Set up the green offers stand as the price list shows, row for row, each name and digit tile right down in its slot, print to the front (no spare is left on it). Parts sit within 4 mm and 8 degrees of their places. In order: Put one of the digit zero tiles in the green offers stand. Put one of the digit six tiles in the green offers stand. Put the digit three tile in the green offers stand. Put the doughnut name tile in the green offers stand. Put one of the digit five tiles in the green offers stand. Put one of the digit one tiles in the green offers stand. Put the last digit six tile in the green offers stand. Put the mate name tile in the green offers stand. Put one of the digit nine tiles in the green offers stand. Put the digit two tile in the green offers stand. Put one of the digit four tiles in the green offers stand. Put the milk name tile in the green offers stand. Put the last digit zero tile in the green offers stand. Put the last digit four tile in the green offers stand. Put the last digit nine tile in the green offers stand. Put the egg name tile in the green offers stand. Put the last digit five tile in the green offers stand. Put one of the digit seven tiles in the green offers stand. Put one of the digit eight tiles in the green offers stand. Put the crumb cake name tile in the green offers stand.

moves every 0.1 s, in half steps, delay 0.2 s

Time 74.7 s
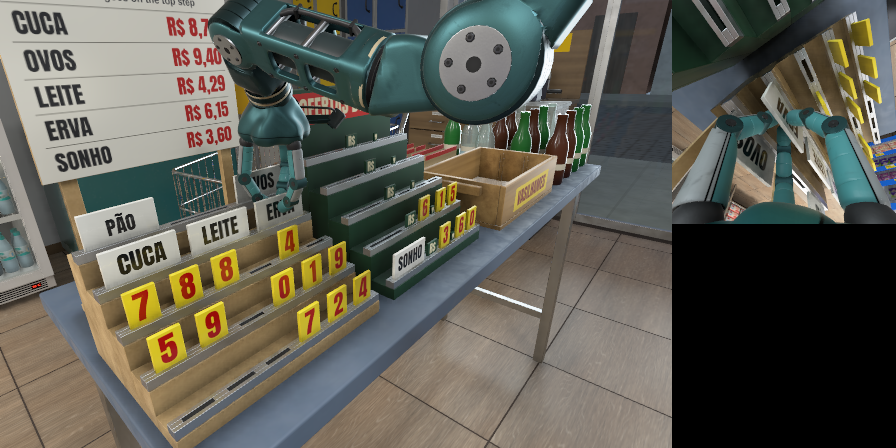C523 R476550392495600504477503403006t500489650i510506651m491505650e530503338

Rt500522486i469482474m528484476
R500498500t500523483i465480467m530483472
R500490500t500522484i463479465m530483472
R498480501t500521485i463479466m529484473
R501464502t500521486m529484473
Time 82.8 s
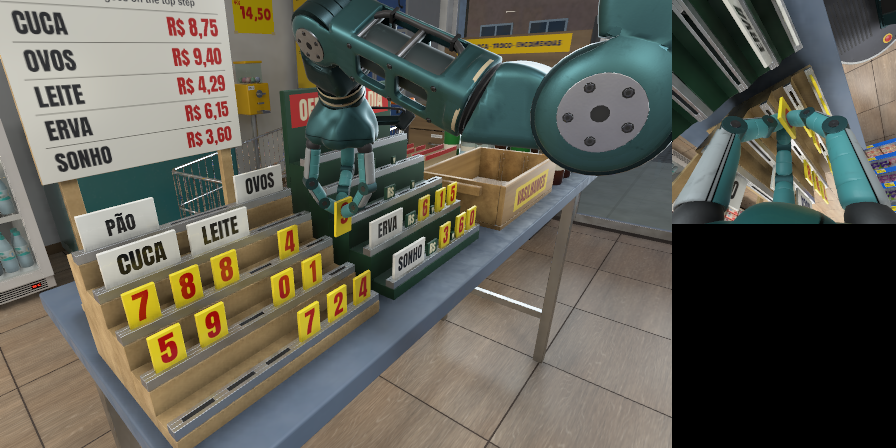C523 R500548386495600505477503403000t500494648i511506650m494503648e550511328

R558480581
R558484581
R558486581
R558486581
R558486581
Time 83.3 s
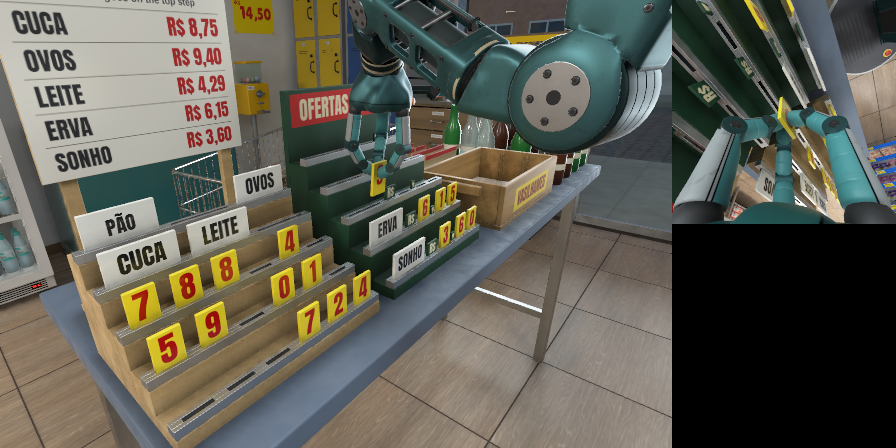C523 R516542408495600504477503403000t500494648i511506650m494503648e550510337

R560484580
R560484580
R558484581
R557486579499500498500
R554488576
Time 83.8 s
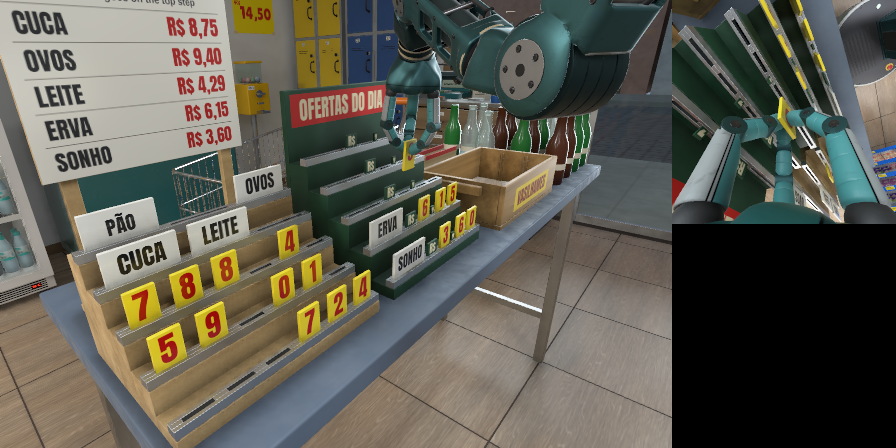C523 R532538430495600504477503403000t500494648i511506650m494503648e552505351

R549492569
R543496557
R533502543
R520506525
R509510512
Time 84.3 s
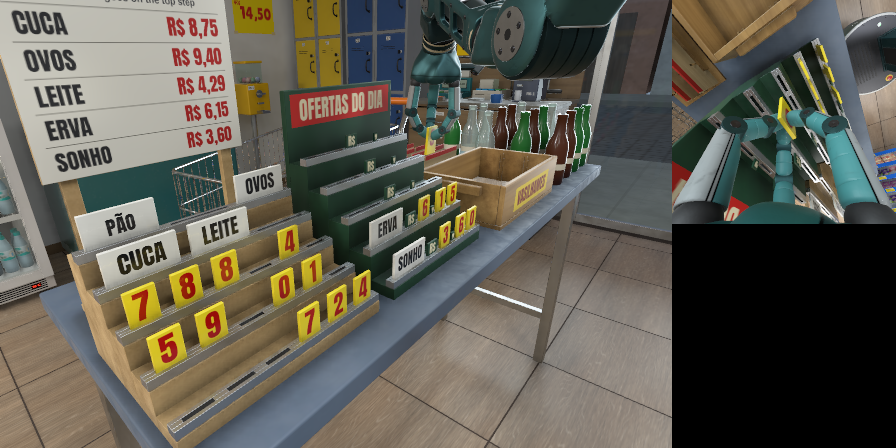C523 R546536449495600503477502403000t500494648i511506650m494503648e555497367

hold
hold
R500500500502500499500
hold
R500502500
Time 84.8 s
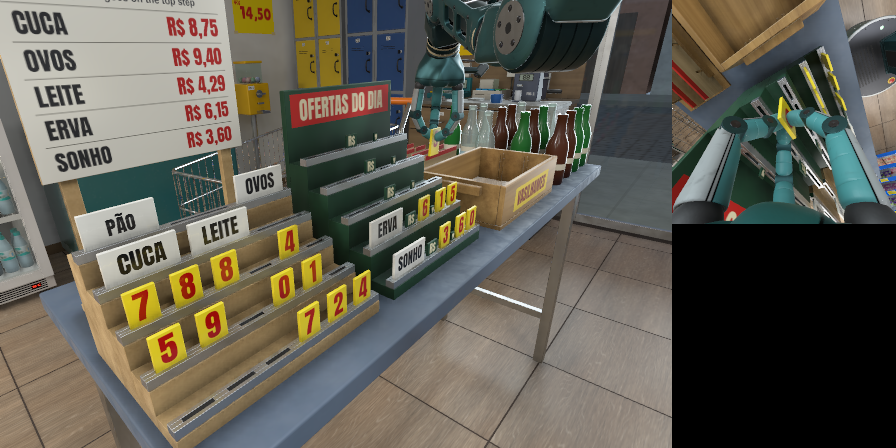C523 R547537452496600504477503403000t500494648i511506650m494503648e556495369

R497514499497502499500
R497528499496502495500
R498536501495500493500
R498542501496500495500
R500538500
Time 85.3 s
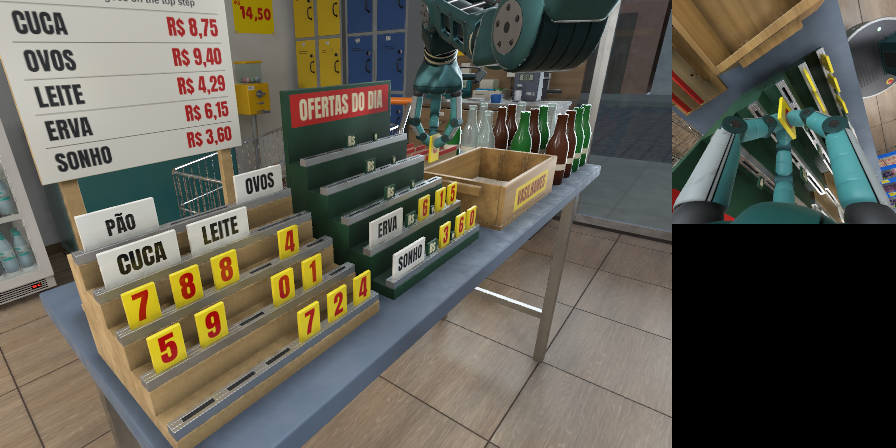C523 R547542452498600502477502403000t500494648i511506650m494503648e556495369

R500528500
R500518500
R499514498
R499512498
R500510500
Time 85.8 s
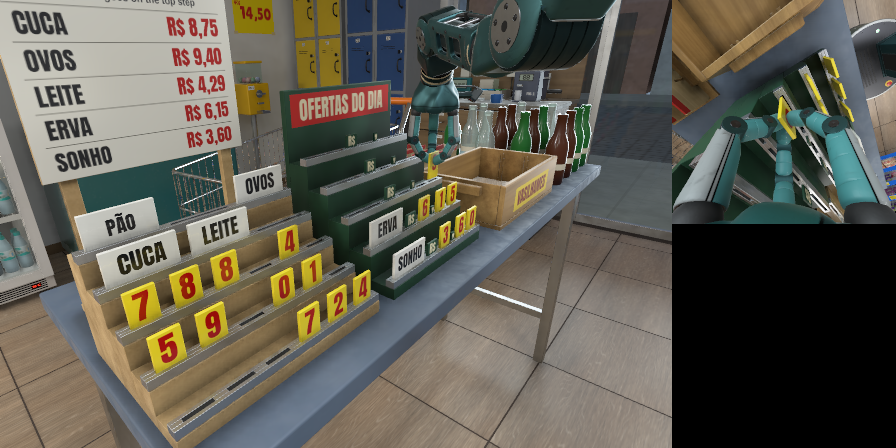C523 R547550452500600501477501403000t500494648i511506650m494503648e555495369

R500506500
hold
hold
R500506500
R500512500t500521485m528484474
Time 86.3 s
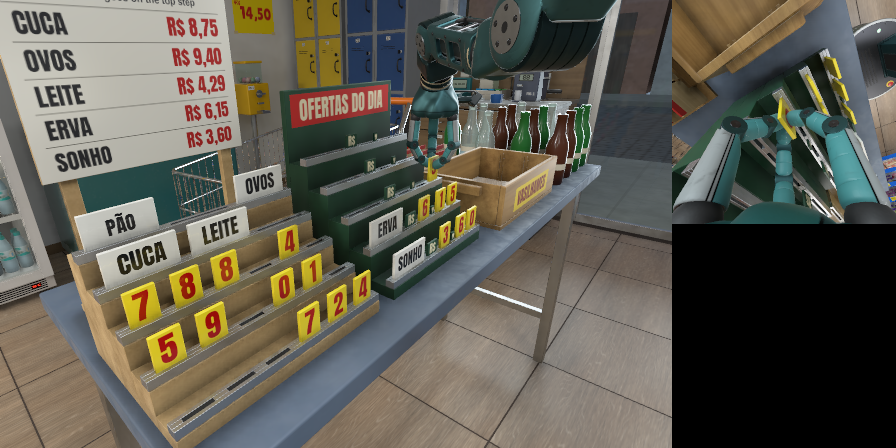C523 R547552452500600501477501403000t500494648i511506650m494503648e555495369

R500508500t500514490i474485480m521488483
R500504500t500500499i490494495m504497497
Rt500489504i504502502m491505504
Rt500488505i505503503m489506505
Rt500488505i506503502m488507505
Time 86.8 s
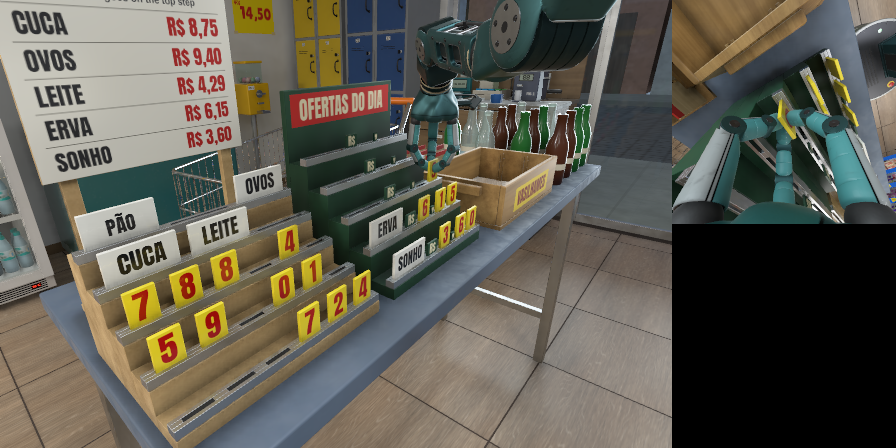C523 R547553452500600501477501403002t500492648i511506650m494504648e555495369

Rt500495502
R500498500t500499500i501501500m498501500
R500496500t500501499m501499499
R500490500
R499480498t500501500
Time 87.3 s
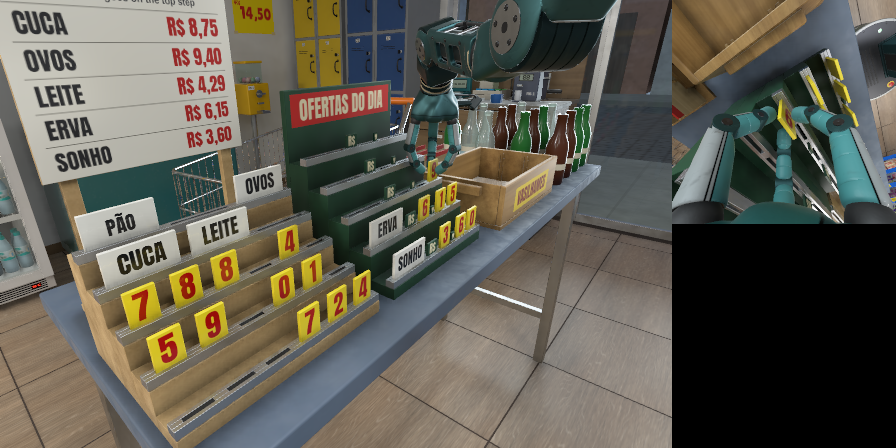C523 R547553452500600501477501403023t500481653i517510653m482510653e555495369

R499464496
R494454489
R481464471
R468484448
R458502428
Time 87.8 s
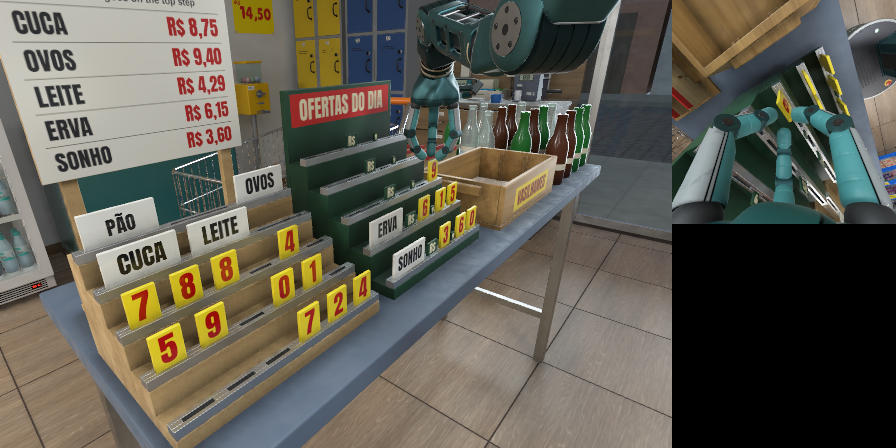C523 R546545450500600501477501403021t500482653i516509653m484509652e555495368

R451512416
R448516413501500502500
R449518415
R451518414499500503500
R450520412499500503500
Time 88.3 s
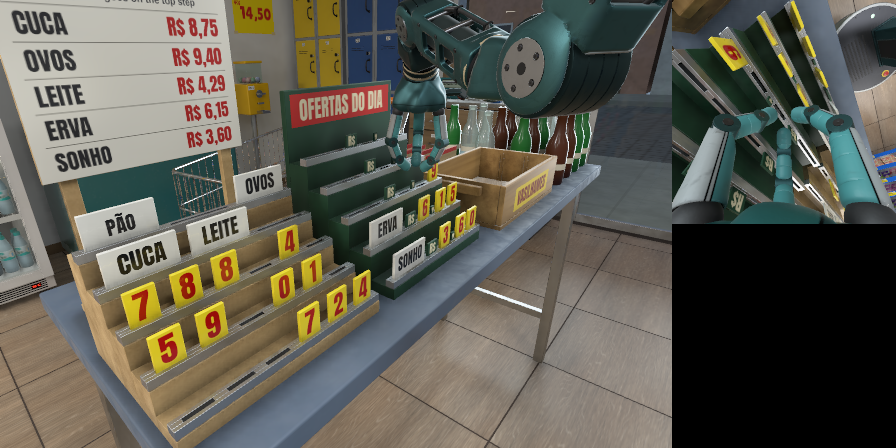C523 R534547429499600502477502403021t500482653i516509653m484509652e553505352

R448520413501500502500
R449518415501500502500
R448518413501498504500
R451520414
R451520414
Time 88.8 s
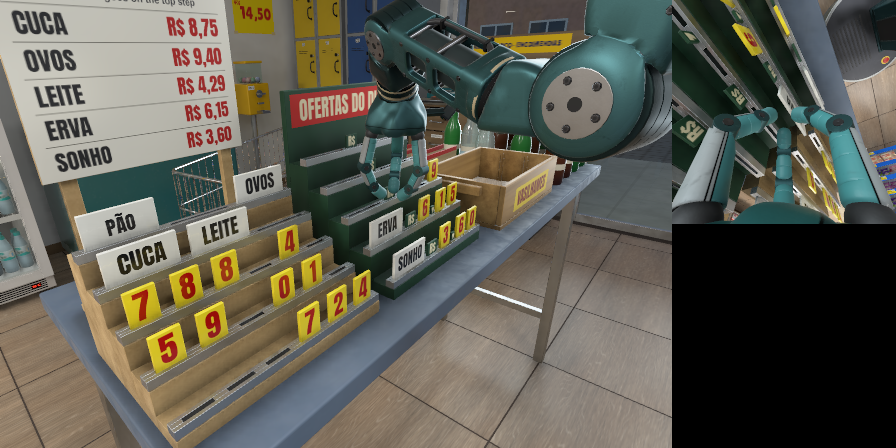C523 R520552404497600504477503403021t500482653i516509653m484509652e554511334

R449518415499500503500
R448520413
R449520415501500502500
R453522419
R457526426
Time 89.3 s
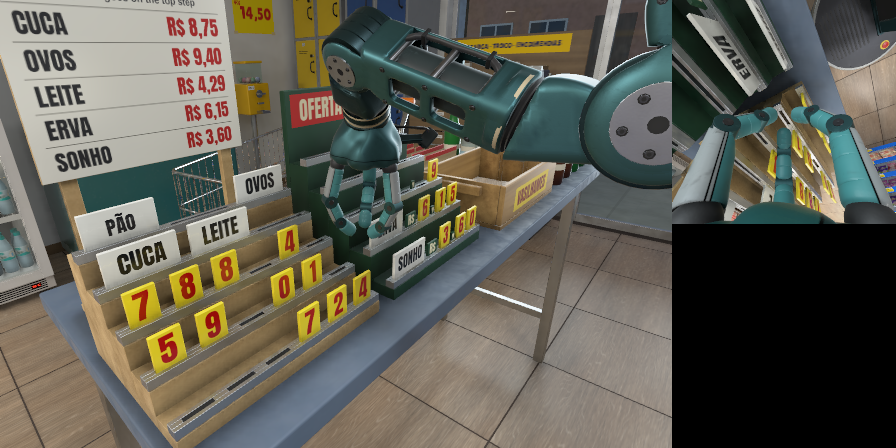C523 R506557380495600505477504403021t500482653i516509653m484509652e557513323

R466530444
R477532462
R488526479
R495518491
R497510499
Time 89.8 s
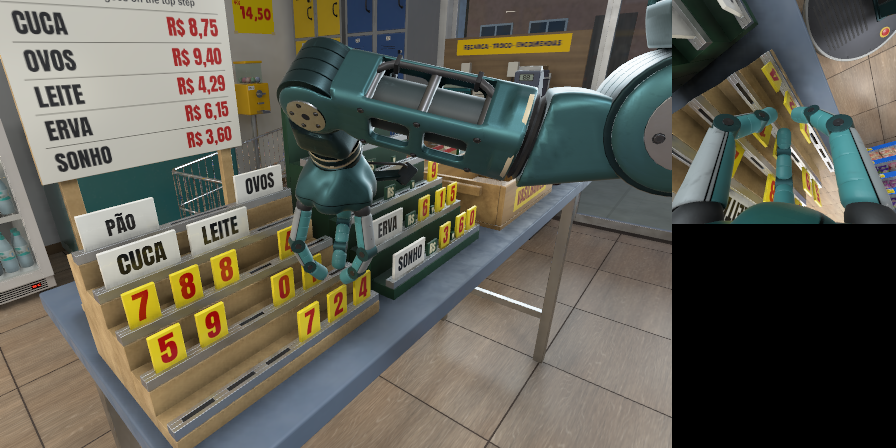C523 R497565364495600506477504403021t500482653i516509653m484509652e557513320

hold
hold
hold
R500512500
R502526499
R502532499
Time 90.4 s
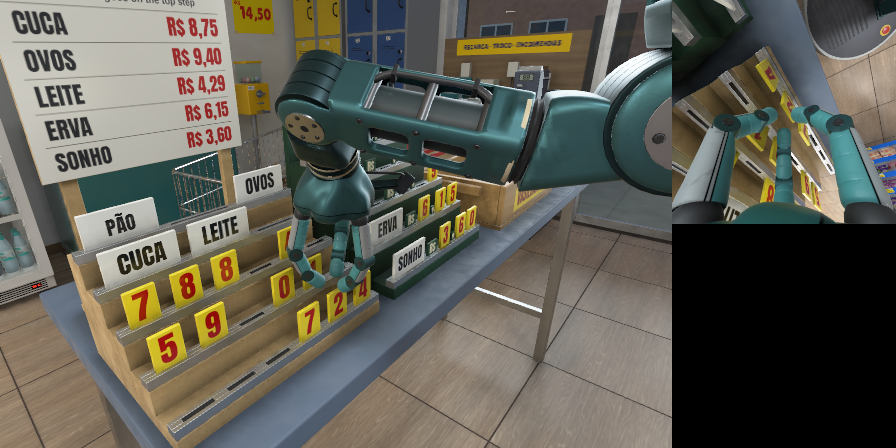C523 R496566364495600505477504403021t500482653i516509653m484509652e557513320

R500530500t500503500i497498500m502499500
R500520500t500504498i496497498m504498498
R500510500t500514493i483490490m516491491
R500504500t500502500i498499500m502499500
Rt500507497i490495495m508495496
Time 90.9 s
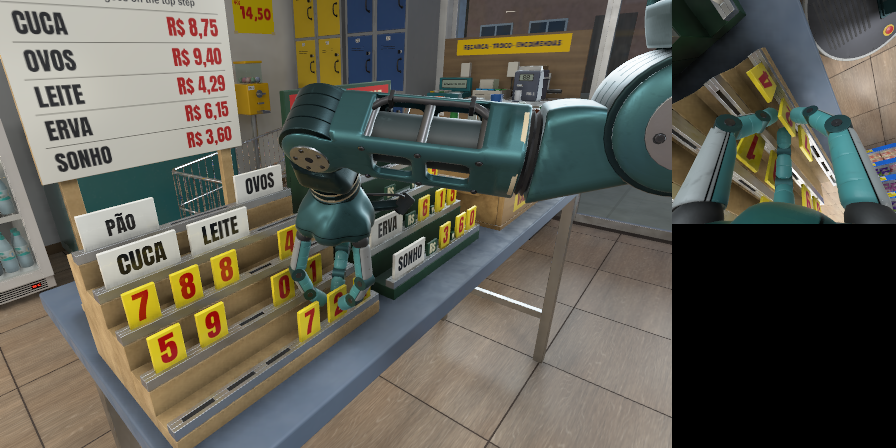C523 R496574364495600505477504403017t500484652i514508652m485509652e557513320

Rt500514492i479488486m517490488
Rt500525483i468481472m529483474
Rt500524483i466481469m529483473
R498490501t500523484i466480469
R498478501
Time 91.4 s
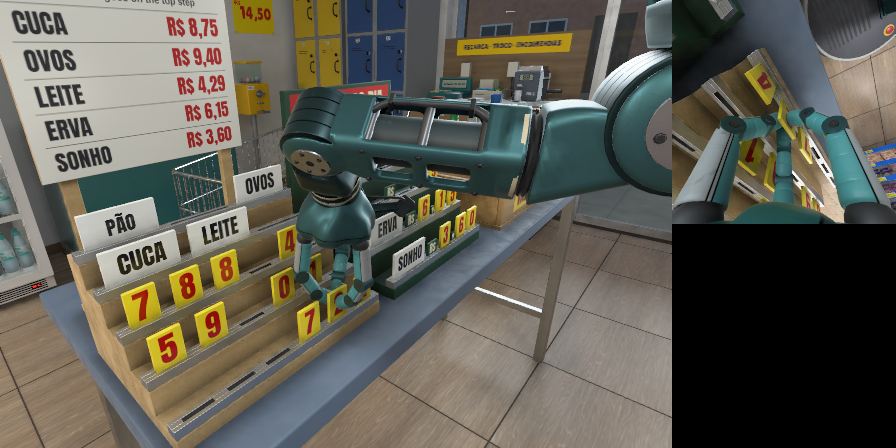C523 R497574364495600505477504403001t500493648i511506650m494503647e557513320

R500458500m527484475
R501438504
R510422515
R519416533
R529428555
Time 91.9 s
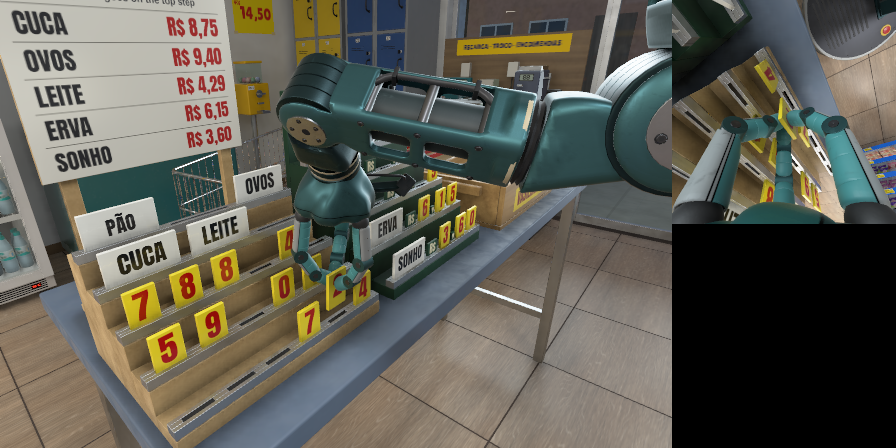C523 R497565364495600505477504403000t500494648i511506650m494503647e557513320

R541446574
R548462587
R549474591
R549480591
R551482590
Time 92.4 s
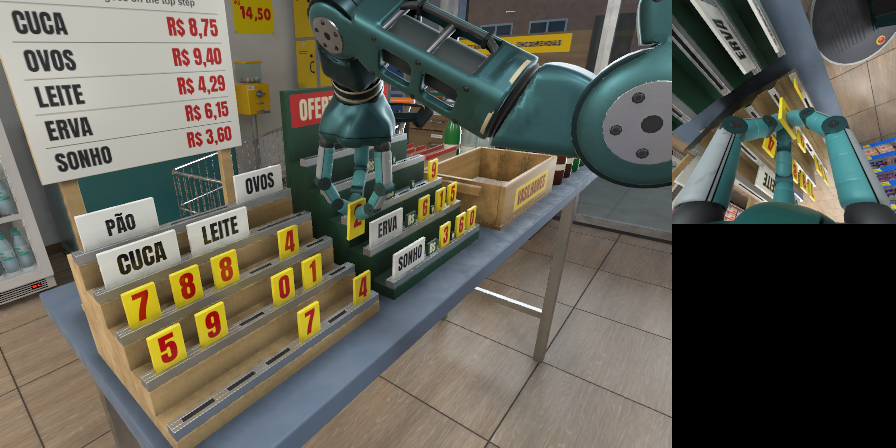C523 R505548380495600504477503403000t500494648i511506650m494503647e555512324

R551480590
R549480591
R550480592
R551480592499500498500
R551480590
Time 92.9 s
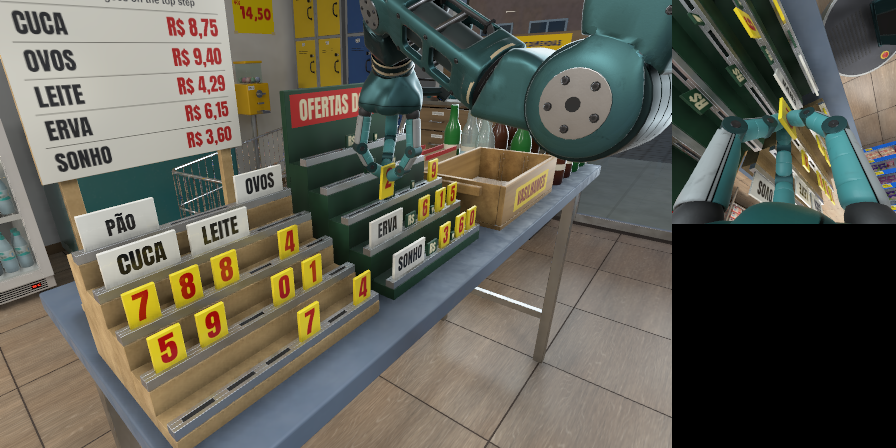C523 R519542406495600504477503403000t500494648i511506650m494503647e552510336

R549480591
R548482587
R545484579
R538492567
R528500552
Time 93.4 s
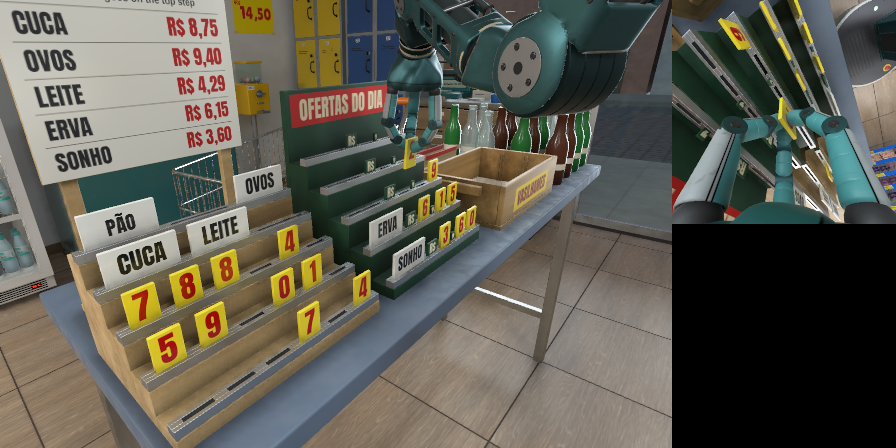C523 R533537431495600503478502403000t500494648i511506650m494503647e552504354

R518506532
R510508515
R501506504
hold
hold
